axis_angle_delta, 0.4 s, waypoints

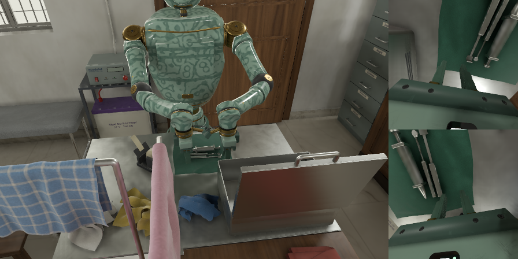R 576 -3 40, 0 6 -100, 100 6 0, 31. L 577 153 40, 1 1 -100, -100 -5 -1, 33. Base. Camera 1381 25 769, -81 0 -59, 3 100 -3

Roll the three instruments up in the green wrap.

right position: 2.8 -0.5 -2.3; rotation: -0.78 -0.02 -0.63 4.2
left position: 2.3 -0.7 -2.4; rotation: -0.43 0.71 0.55 0.9
base: 0.0 0.0 0.0
